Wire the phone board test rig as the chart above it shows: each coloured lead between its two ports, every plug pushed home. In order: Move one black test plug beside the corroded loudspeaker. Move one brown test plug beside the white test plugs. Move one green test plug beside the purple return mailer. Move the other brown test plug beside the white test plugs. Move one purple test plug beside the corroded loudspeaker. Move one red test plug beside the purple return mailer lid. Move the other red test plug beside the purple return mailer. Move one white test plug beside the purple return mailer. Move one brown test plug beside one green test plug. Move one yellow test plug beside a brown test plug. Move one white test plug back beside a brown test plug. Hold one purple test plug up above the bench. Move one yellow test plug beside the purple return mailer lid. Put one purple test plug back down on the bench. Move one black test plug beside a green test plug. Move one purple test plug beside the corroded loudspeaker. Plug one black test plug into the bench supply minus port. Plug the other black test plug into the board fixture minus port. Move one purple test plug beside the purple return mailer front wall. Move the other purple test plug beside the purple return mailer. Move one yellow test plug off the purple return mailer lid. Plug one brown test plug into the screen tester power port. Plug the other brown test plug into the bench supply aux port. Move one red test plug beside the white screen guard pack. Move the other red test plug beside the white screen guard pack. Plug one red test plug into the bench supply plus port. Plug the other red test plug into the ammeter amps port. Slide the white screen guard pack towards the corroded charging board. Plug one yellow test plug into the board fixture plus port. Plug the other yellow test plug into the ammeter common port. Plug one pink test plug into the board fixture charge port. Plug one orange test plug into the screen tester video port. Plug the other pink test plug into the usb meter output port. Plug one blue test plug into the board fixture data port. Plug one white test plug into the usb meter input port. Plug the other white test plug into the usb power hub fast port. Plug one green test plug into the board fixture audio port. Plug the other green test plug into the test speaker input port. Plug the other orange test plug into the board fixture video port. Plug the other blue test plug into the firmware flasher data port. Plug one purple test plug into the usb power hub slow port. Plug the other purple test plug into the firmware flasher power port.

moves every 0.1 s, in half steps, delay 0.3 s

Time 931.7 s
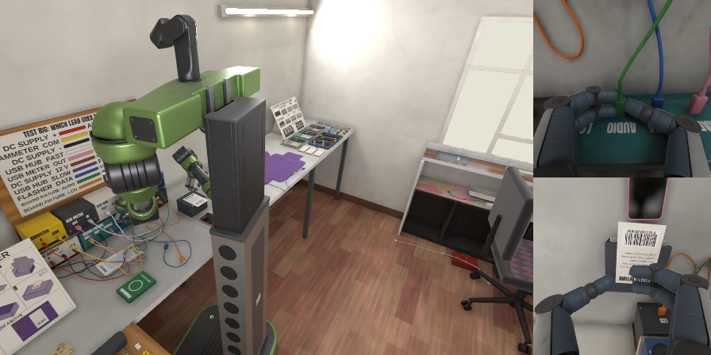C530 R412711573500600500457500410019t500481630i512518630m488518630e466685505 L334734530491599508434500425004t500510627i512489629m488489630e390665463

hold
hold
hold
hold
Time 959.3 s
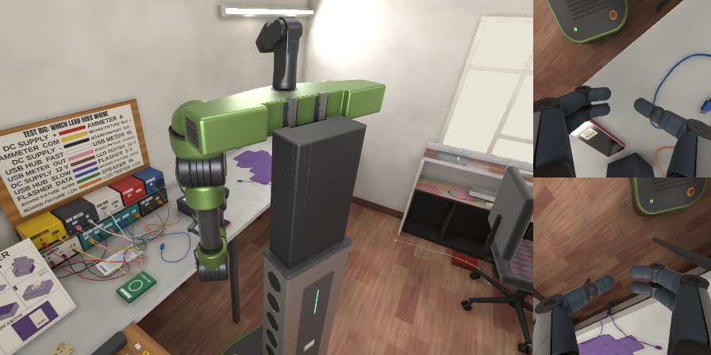C530 R555711551500600500411500455019t500481630i512518630m488518630e555685464 L438725500500600500402500480029t500524629i512478630m488478630e461686417

B504490436
B503492444
B502493454
B502495466
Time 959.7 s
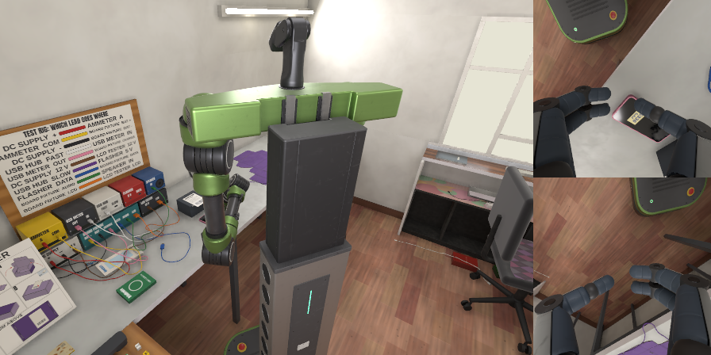C530 R580711545500600500404500473019t500481630i512518630m488518630e565685459 L456725518500600500400500499029t500524629i512478630m488478630e462686434

B502496478
hold
hold
hold
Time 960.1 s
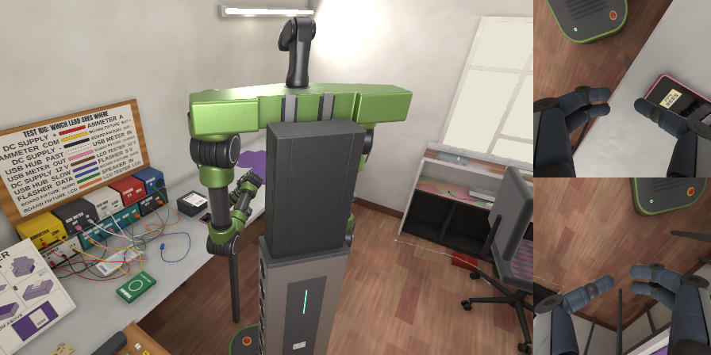C530 R599711537499600500401499487019t500481630i512518630m488518630e570685455 L471725529500600500401500514029t500524629i512478630m488478630e465686444

hold
hold
hold
L483500492500498500500
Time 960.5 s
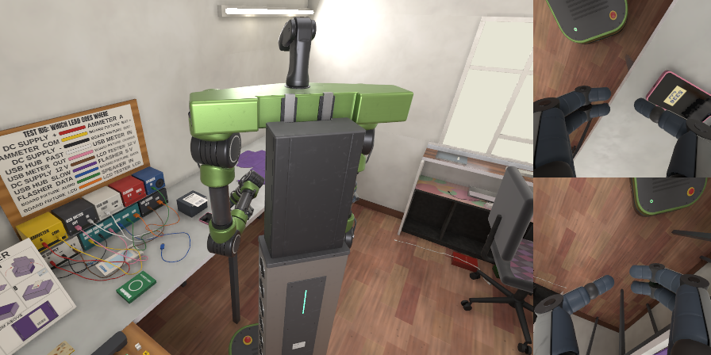C530 R599711537500600500401500488019t500481630i512518630m488518630e571685455 L472725529500600500401500515029t500524629i512478630m488478630e466686445

L462500485500494500500t500498499i500502499m500502499
L427500472500490498500t500500501i500500501m500500501
L402500465502488498500t500498500i500501500m500502500
L377502456502484498500t500500501i500500501m500500501
L363504450502482500500
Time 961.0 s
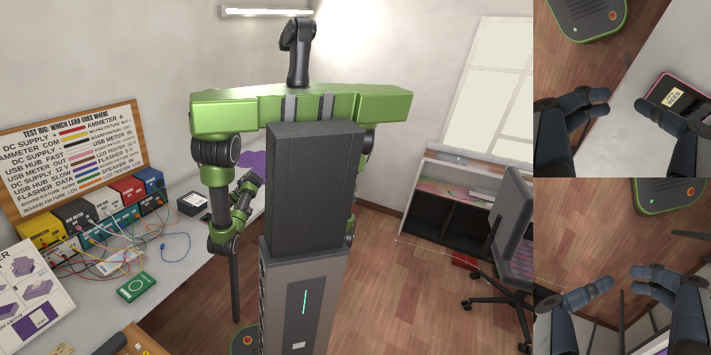C530 R599711537500600500401500488019t500481630i512518630m488518630e571685455 L470725528500600500401500514028t500523629i512478630m488478630e465686444

L354504447502480500500
L350502446502480500500
L350502446502480500500
L350502446502482500500
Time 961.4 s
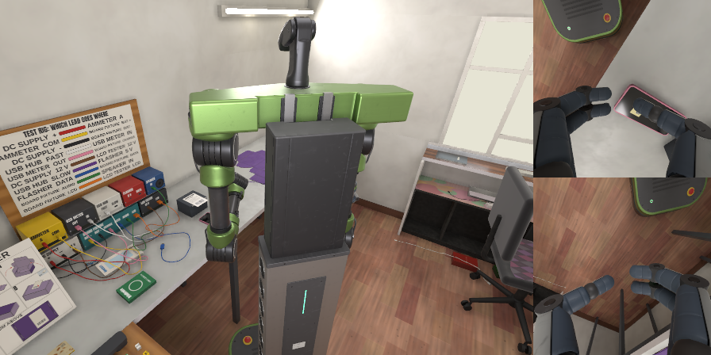C530 R599711537500600500401500488019t500481630i512518630m488518630e571685455 L452726523502600500400502506027t500523629i512479631m488479631e465686437

L350504446502482500500
L348504446502480500500
L348502446502480502500
L350502446502480502500
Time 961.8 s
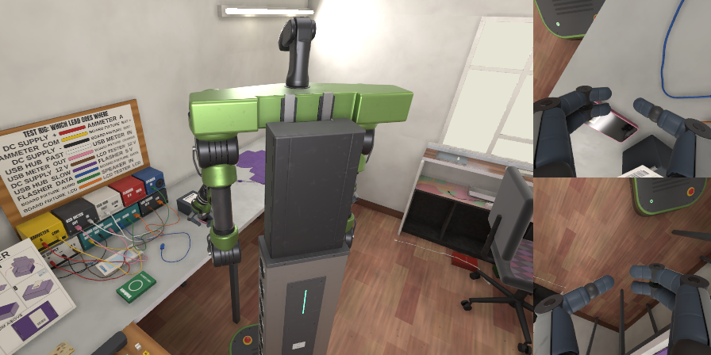C530 R599711537500600500401500488019t500481630i512518630m488518630e571685455 L428726514503600502400503495027t500523630i512479631m488479631e469685433

L357504449502482502500
L373508453500484500500
L404516465500488502500
L435522475500492502500
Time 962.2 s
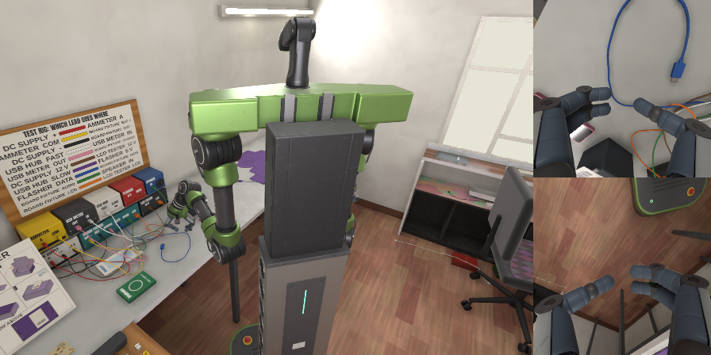C530 R599711537500600500401500488019t500481630i512518630m488518630e571685455 L403727506504600503401504484027t500523630i512479631m488479631e470686439

L465520487
hold
hold
hold
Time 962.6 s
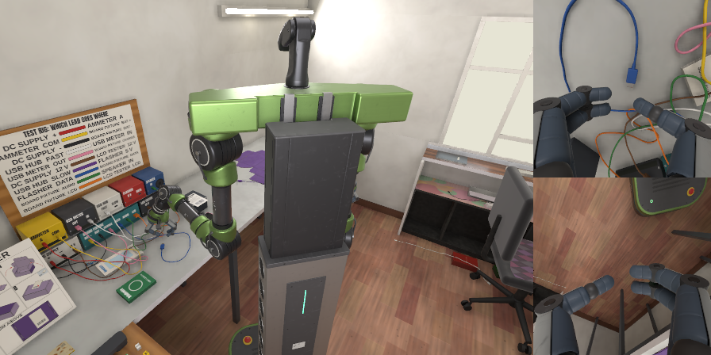C530 R599711537500600500401500488019t500481630i512518630m488518630e571685455 L386730500504600504403505477027t500523630i512479631m488479631e465686445

hold
hold
hold
L504512488500502500500
L505528476500506500500
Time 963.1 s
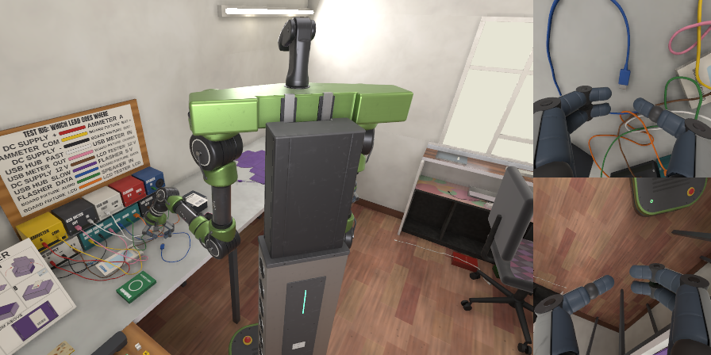C530 R599711537500600500401500488019t500481630i512518630m488518630e571685455 L384731499503600504403504476027t500523630i512479631m488479631e464686446

L508544469500508500500
L508550469502508500500
L505548478502506500500
L504544488
L501536496
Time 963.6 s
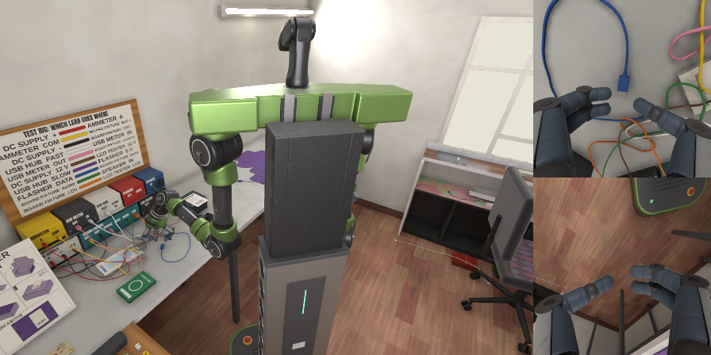C530 R599711537500600500401500488019t500481630i512518630m488518630e571685455 L384734498503600503403504478027t500523630i512479631m488479631e466686444

L500530498
L500518498
hold
hold
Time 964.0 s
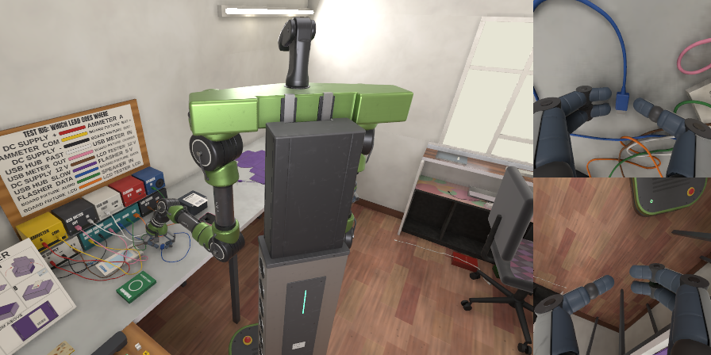C530 R599711537500600500401500488019t500481630i512518630m488518630e571685455 L385742494503600504402504481027t500523630i512479631m488479631e468686442

L504512499
Lt500503503
Li500499500
Lt500498502i500505500m500506500
Lt500497502
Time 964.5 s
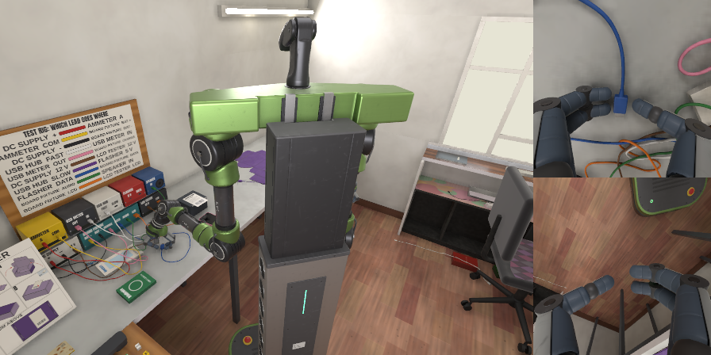C530 R599711537500600500401500488019t500481630i512518630m488518630e571685455 L385743494502600504402503481025t500521628i512479631m488479631e468686442

Li500505500
Lt500497502i500505500m500506500
Lt500497502i500505500m500506500
Li500505500
Lt500502502i500502500m500500499
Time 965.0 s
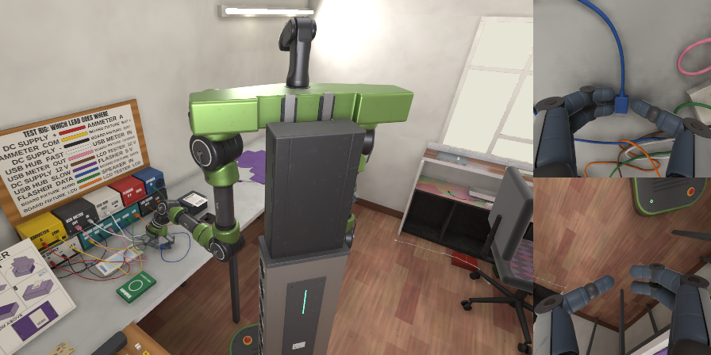C530 R599711537500600500401500488019t500481630i512518630m488518630e571685455 L384743494502600504402503481018t500519628i512483631m488484631e468686442

Lt500499500i500502499m500503498
Lt500496498i500503498m500505497
Lt500493497i500505497m500507496
Lm500506497
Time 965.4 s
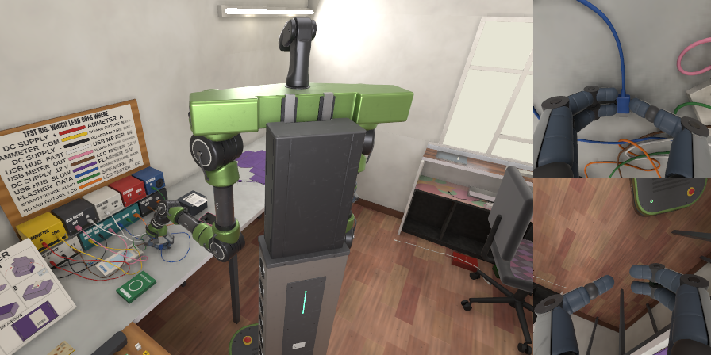C530 R599711537500600500401500488019t500481630i512518630m488518630e571685455 L384743494502600504402503481013t500517628i512487631m488487632e468686442

hold
hold
hold
Lt500497499i500502499m500503499
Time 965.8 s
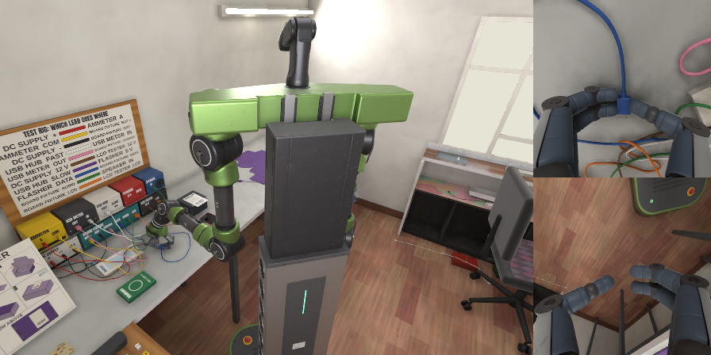C530 R599711537500600500401500488019t500481630i512518630m488518630e571685455 L385744494502600504402503481012t500517627i512487630m488488630e468686442

Lt500500501i500501500m500501500
Lt500502500i500499500m500499500
Lt500503500i500497500m500497500
Lt500504500i500495500m500495500
Lt500504501
Lt500504502m500496501
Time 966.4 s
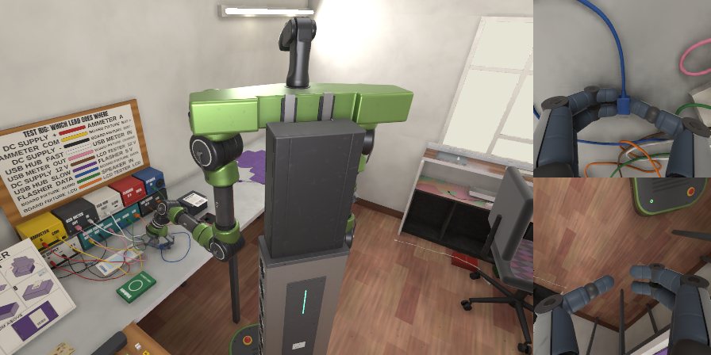C530 R599711537500600500401500488019t500481630i512518630m488518630e571685455 L385744494503600504402503481012t500517626i512487629m488488630e468686442

Lt500505503i500496502m500496502
L502504498i500496502
L502500498t500506503
L500496498i500497502m500497502
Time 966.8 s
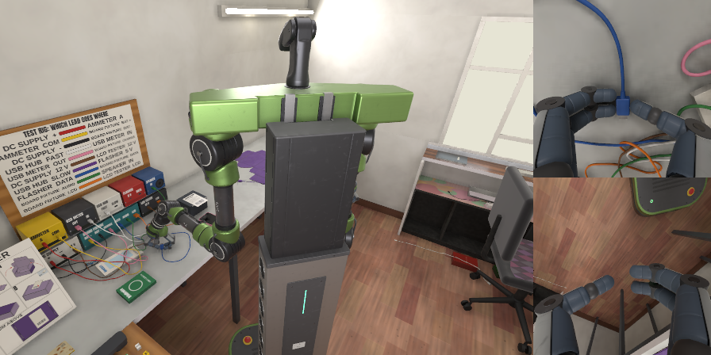C530 R599711537500600500401500488019t500481630i512518630m488518630e571685455 L385744495503600504402504481017t500519625i512484628m488485629e468686442

L500496498t500505503
Lm500498501
Lt500503502i500501500m500501500
L501500496500498500500m500502499
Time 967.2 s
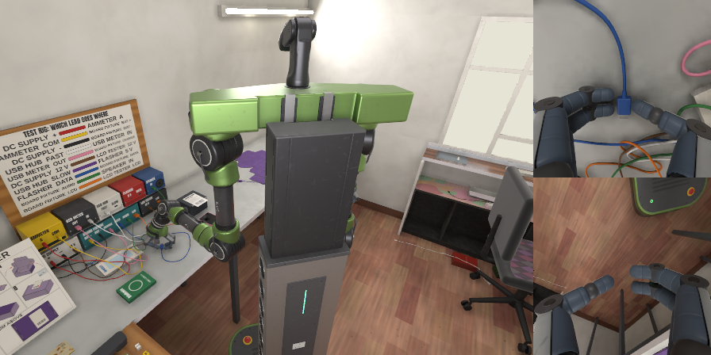C530 R599711537500600500401500488019t500481630i512518630m488518630e571685455 L385743494503600504402504481022t500521626i512482630m488483630e468686442

L501500494500496500500t500502501i500502499
L501504494500494500500
L501510494t500500501
L501512496t500499500
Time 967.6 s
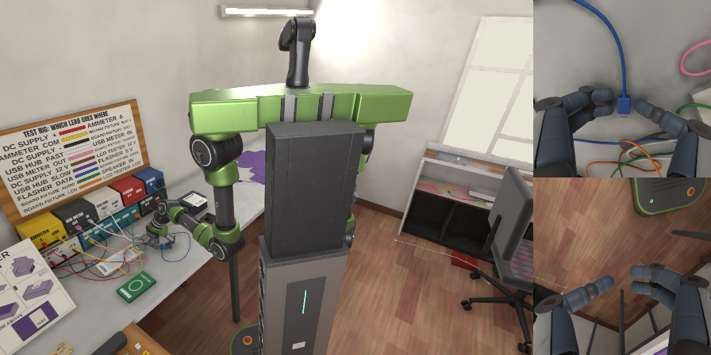C530 R599711537500600500401500488019t500481630i512518630m488518630e571685455 L385743494503600504402504480024t500523628i512482630m488483631e468686442

hold
hold
hold
Lt500500503i500503501m500504500
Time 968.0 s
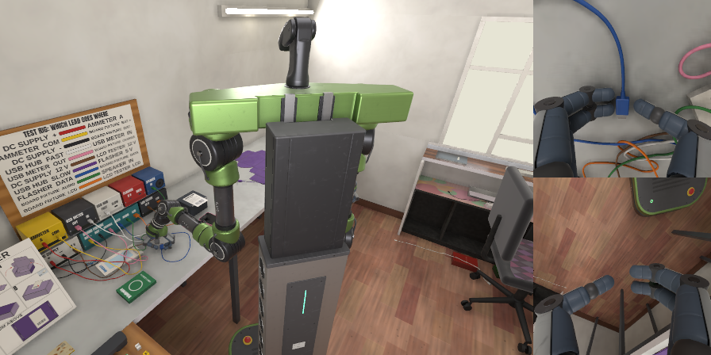C530 R599711537500600500401500488019t500481630i512518630m488518630e571685455 L385743494502600504402503478023t500523627i512483630m488484630e468686442

Lt500499503i500504501m500505500
hold
Lt500498502i500504500m500505500
Lt500498502i500505500m500505500
Lt500497502i500505500m500505500
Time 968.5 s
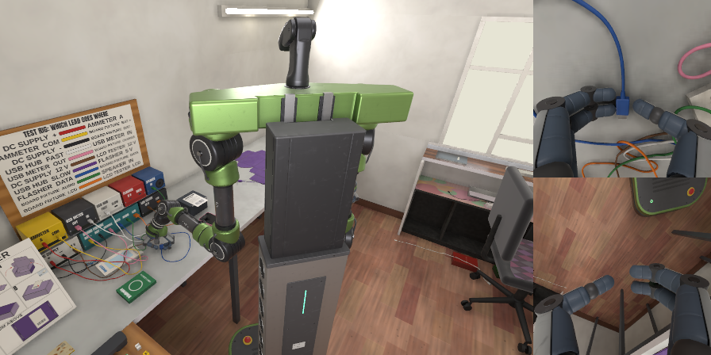C530 R599711537500600500401500488019t500481630i512518630m488518630e571685455 L384743494502600504402503478019t500522627i512484630m488486630e468686442

Lt500502502i500505500m500499500
Li500505500m500499500
Li500505500
Lt500500501i500500499m500502499
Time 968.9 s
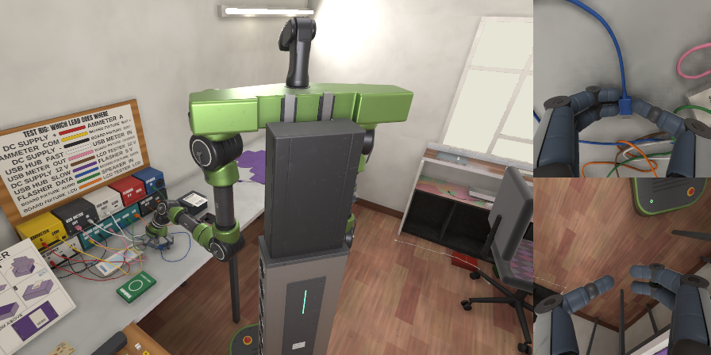C530 R599711537500600500401500488019t500481630i512518630m488518630e571685455 L384743494502600504402502478013t500520628i512489630m488490631e468686442

Lt500496500i500502498m500505498
Lt500493498i500503497m500507497
Lt500493498i500504497m500506497
hold
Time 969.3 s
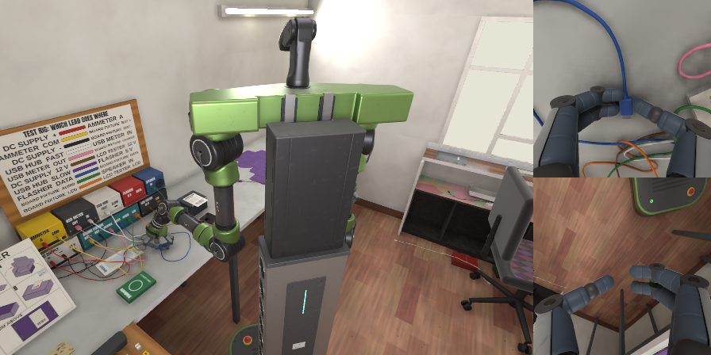C530 R599711537500600500401500488019t500481630i512518630m488518630e571685455 L385743494502600504402503478013t500521628i512493631m488490631e468686442

Li500504498
hold
hold
L504500497
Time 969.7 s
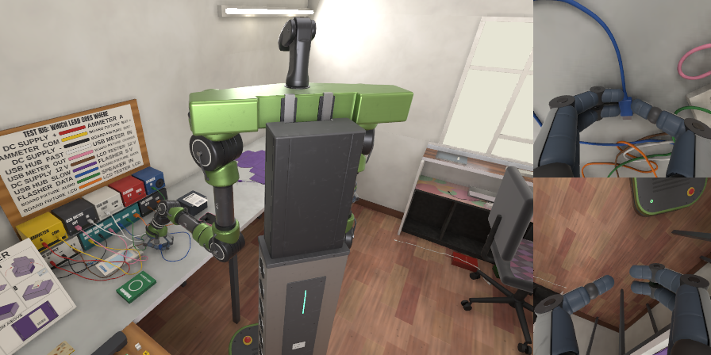C530 R599711537500600500401500488019t500481630i512518630m488518630e571685455 L384743494502600504402503478010t500519627i512493629m488492630e468686442

L504492497
L504482499
L502474500
L500462502500498498500
L497450506
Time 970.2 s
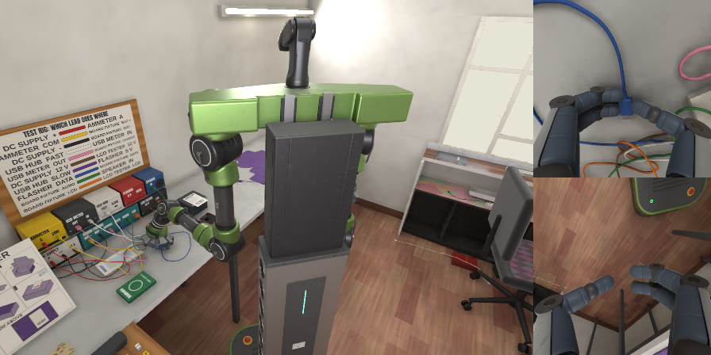C530 R599711537500600500401500488019t500481630i512518630m488518630e571685455 L385743494503600504402503478010t500519627i512493629m488491630e469686442

L492424513500494498500
L489400523500492500500
L484376532500488500500
L478366546500482498500
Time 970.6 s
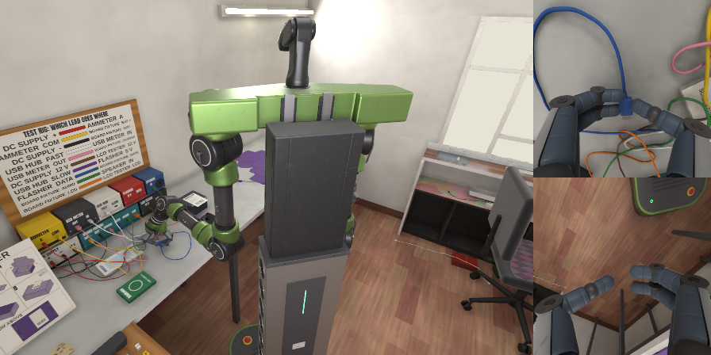C530 R599711537500600500401500488019t500481630i512518630m488518630e571685455 L385738494503600504403504477010t500519627i512493629m488491630e468686443

L467374568500474498500
L456392591501464496500
L445422616501456496500
L437446631501450496500
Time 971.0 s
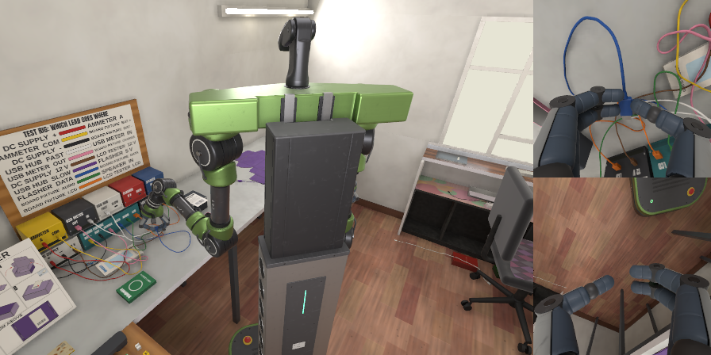C530 R599711537500600500401500488019t500481630i512518630m488518630e571685455 L382718500503600504405504470010t500519627i512494629m488491630e462686448

L434464639501448496500
L432472638501448496500
L433482629500452498500
L435492617500460498500
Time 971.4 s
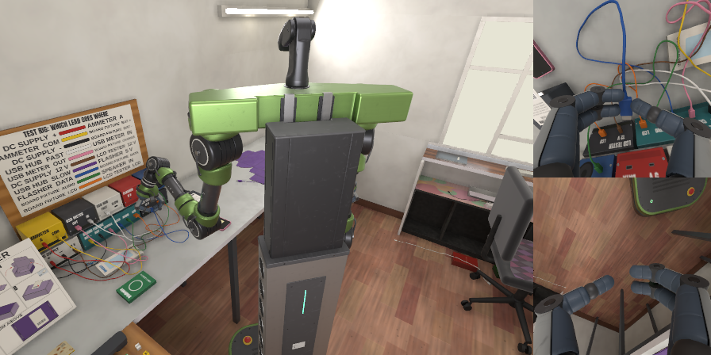C530 R599711537500600500401500488019t500481630i512518630m488518630e571685455 L373705519504600505415506448010t500519627i512494629m488491630e444681465

L440510589502472500500
L447522564502484500500
L454530541
L462528527
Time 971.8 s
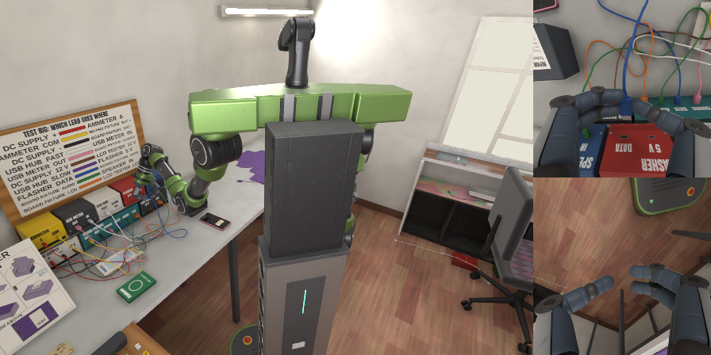C530 R599711537500600500401500488019t500481630i512518630m488518630e571685455 L362703540504600506431507428010t500519627i512494629m488491630e429669485

L476520515
hold
hold
hold
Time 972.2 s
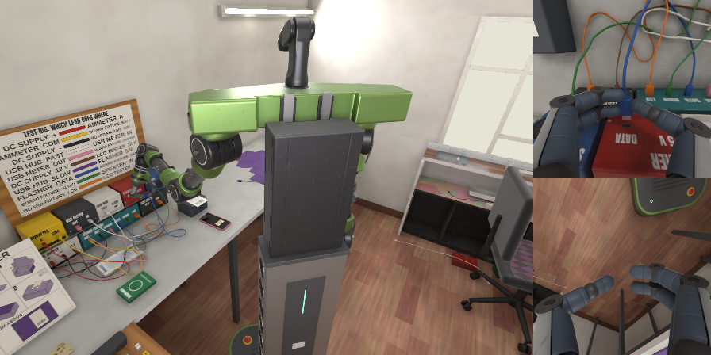C530 R599711537500600500401500488019t500481630i512518630m488518630e571685455 L355707547504600506435508424010t500519627i512494629m488491630e422660493

hold
hold
hold
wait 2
L502496498
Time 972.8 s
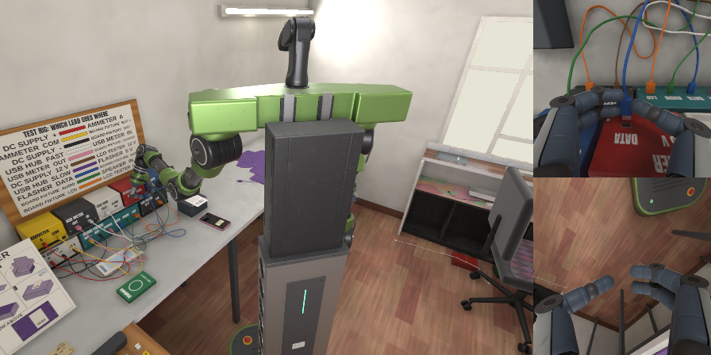C530 R599711537500600500401500488019t500481630i512518630m488518630e571685455 L353709548504600507435508425010t500519627i512494629m488491630e421659494

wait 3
L500496500500502498500
L496492499501506494500
L494492501503510492500
L492492501503510490500
L494496501
L494496503501504496500
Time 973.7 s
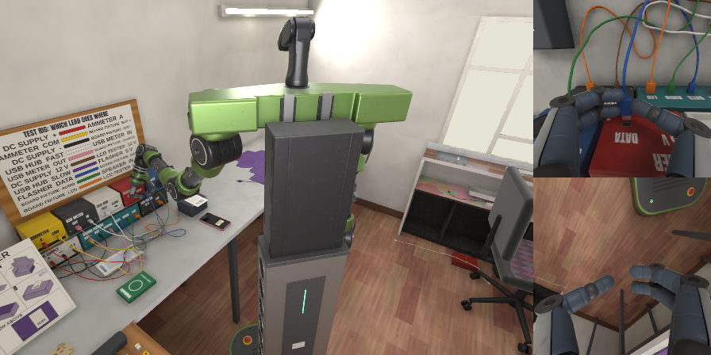C530 R599711537500600500401500488019t500481630i512518630m488518630e571685455 L353708548505600507434509425010t500519627i512494629m488491630e420658494

L493498505
L491496505
hold
hold
